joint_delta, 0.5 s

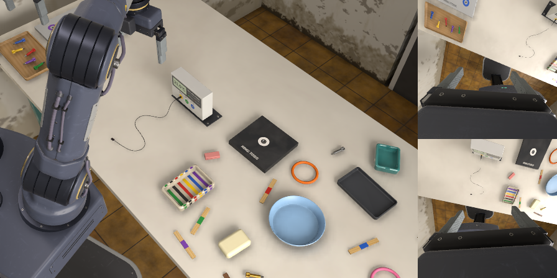R joints -15 12 5 93 -20 83 24, 412 -170 390, 0 0 -100, 0 -100 0, 110. L joints -15 10 1 99 -20 78 21, 402 192 363, 0 0 -100, 0 -100 0, 110. Torso joints 586. Base. Camera -238 -726 1124, 53 30 -79, 50 -87 1

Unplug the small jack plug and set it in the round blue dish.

R502546480563446336586460 B500500500
